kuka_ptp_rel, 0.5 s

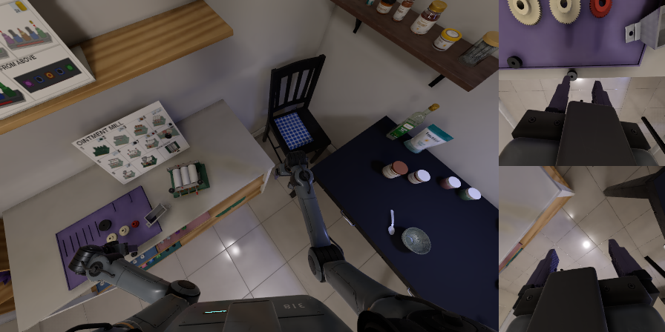R joints 6 -1 -5 86 0 -92 5, 469 -208 97, 0 0 -100, 0 -100 0, 94. L joints -4 -10 68 101 1 -90 -51, 163 549 75, 1 -1 -100, 32 -95 1, 42. Torso joints 613. Base. Camera 216 -3 921, 36 -2 -93, -6 -100 0

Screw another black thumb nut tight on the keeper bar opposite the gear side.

L: PTP_REL {A1 1.28, A2 0.93, A3 3.34, A4 -4.15, A5 3.20, A6 3.17, A7 3.70}
